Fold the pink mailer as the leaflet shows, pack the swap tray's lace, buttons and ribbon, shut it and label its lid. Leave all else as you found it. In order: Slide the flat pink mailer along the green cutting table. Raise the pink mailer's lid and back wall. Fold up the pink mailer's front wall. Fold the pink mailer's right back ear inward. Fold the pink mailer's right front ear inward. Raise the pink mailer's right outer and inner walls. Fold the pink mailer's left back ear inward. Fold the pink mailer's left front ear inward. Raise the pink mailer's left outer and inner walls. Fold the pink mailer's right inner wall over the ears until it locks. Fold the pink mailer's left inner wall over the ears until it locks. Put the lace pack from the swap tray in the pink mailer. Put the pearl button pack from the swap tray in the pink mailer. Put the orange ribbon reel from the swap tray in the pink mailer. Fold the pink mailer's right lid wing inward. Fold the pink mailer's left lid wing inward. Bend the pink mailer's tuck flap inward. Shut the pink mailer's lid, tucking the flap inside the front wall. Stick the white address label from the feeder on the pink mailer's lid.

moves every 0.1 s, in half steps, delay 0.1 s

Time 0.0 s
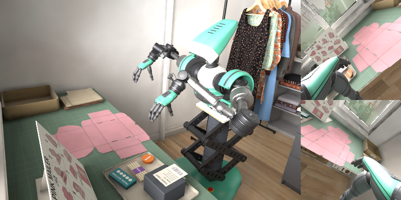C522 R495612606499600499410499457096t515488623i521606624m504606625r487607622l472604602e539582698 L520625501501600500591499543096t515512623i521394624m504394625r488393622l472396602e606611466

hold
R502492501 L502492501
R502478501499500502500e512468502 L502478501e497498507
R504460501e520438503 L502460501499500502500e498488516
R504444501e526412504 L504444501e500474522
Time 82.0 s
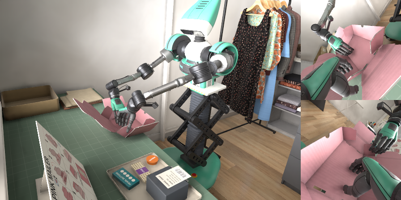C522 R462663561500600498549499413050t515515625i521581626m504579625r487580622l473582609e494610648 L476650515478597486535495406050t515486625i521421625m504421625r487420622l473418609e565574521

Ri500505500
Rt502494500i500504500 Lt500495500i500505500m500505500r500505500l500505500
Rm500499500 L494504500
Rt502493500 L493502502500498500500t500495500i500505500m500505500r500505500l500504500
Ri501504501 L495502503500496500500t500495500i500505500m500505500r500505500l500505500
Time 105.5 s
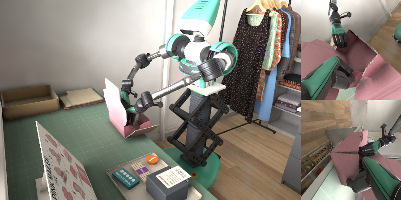C522 R456656572443568453557492418013t514536623i520564624m504561626r488559622l472560609e488602692 L482655525478597487549499413000t516459624i522446626m503450624r488453622l472451609e575568514

Rt506526489i500487496m501483493l500499500
Rt506527488r501495498l500498500
Rt506528487m500485493
R500498500498502499500t505528487i500492497m500485493r501495498l501498500
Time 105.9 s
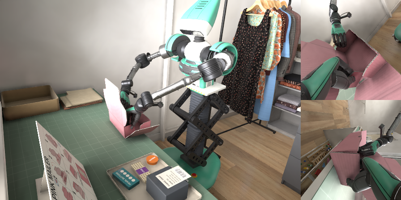C522 R455655572443567452557491419004t515538623i521557623m505557625r488558621l472559609e488601692 L482655525478597486549499413000t516459624i522446626m503450624r488453621l472451609e575568514

Rt505529486
Rt506530485i499491497m501484492
Rt506531485l500499500
R501500498500500500500t505529486i499492497m500487494
R501508498503500503500t504524490i500495499m499488495
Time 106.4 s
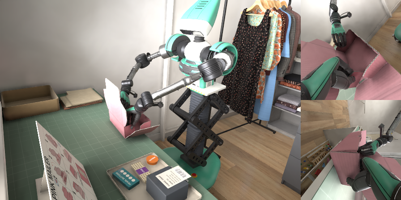C522 R455655572443568453557490418004t515538623i520557623m505557626r488558621l473557609e488601692 L482655525478597486549499413000t516459624i522446626m503450624r488453621l472451609e575568514

R501518498507500504500t504519492i500497499m499489495r500496498
R501524498510500506500t504516494i500499500
R501532498513500506500t504515495i501500500m501488494r500497499
R501540498513502506500t505513496i501500500m502489495r500498500
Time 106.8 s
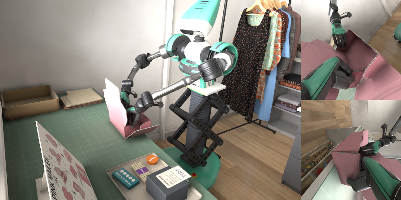C522 R455656572441567455558496418005t513538623i520558624m503556625r488557621l473556609e489602690 L482655525478597486549499413000t516459624i522446626m503450624r488454621l472451609e575568514

R501544498513502503500t506513496i500501500r500499500
R500534500509500502500t506513496m501491496
Rt503514495i500498499m500495498
Ri500498499
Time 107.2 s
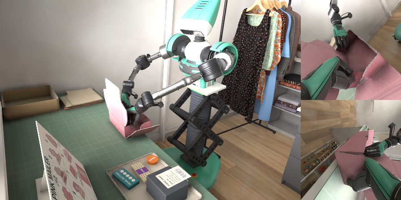C522 R455659572439568459557503418006t513536624i521559624m504555625r488556621l473556609e488604688 L482655525478597486549499413000t516459624i522446626m503450624r488454621l472451609e575568514

R500528503t503513496
hold
hold
R499522502t503510497i500500501m500496499 Lt499472487i498520491m502507496r501502499
R497516503t501503499i500500501m500499500 L496498499t498490497i499507498m501503499r500501500
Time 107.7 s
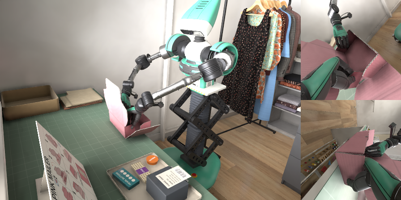C522 R456659572439569460557503418006t512536624i521558623m504555625r488556621l473556609e488604688 L482655525478597486550499413000t516459624i521446626m503450624r488454621l472451609e575568514

R497510503t500499500i500501500m500501500r500501500l500501500 Lt500501500i501500500m499500500r500499500
R496506502t500499500i500501499r500502500l500502500 Lt500501500i501499500m499499500r500499500l500498500
R496500502t500498500i500502499m500502499r500503500l500503500 L498498499t499501499i501498499m499498499r500498500l500497500
R496496502t500498500i500503500m500502500r500503500l500503500 Lt499501499i500498499m500497499r500497500l500496500
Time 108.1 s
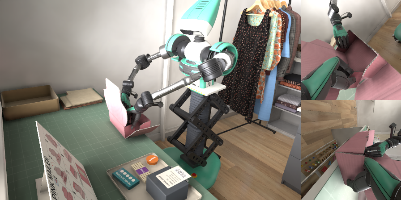C522 R456659572440569460557503418009t512534624i521559623m504557626r488557621l473557609e488603689 L482655525478597487549499413000t516462625i521444627m503449625r488453622l472451609e575568514

R497496500t501494500i500507501m500507500r500507500l500507500 Lt499505500i500493500m500493500r500492500l500493500
R499498502t502489500i500514502m500514500r500513501l499514500 Lt499511500i500491500m500489501r500485500l500486500
Rt502487501i500516502m500514500r500514501l499515500 Lt500509500m501491501l500489500
Ri500510501m500511500r500510501l500511500 Lt500505500i500497499r500491500l500493500
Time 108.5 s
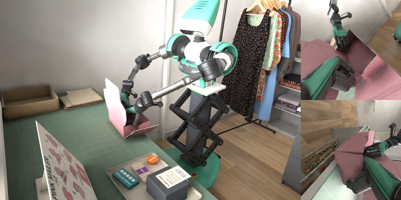C522 R455658572439568460557504418029t513525624i521571625m504568625r488568621l472569609e488603689 L482654525478597487549499413017t515470624i521437626m503439625r488441621l472438609e575568514

Rt501495500i500503500m500505500r500505500l501506500 Lm501498500l500497500
Ri500498500 Li500501500
Ri500498500r500501500
hold
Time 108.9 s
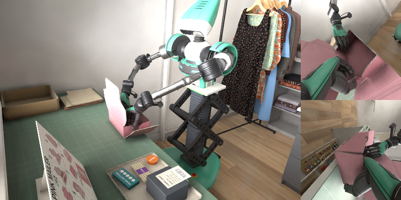C522 R455659572439568460557504418042t515519624i521575625m504575625r488576622l473578609e488603689 L482655525478597487549499413022t515473624i521436626m504436625r488435622l472434609e575568514

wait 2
L502500501
R503498503 L503498503
hold
L503498503
hold
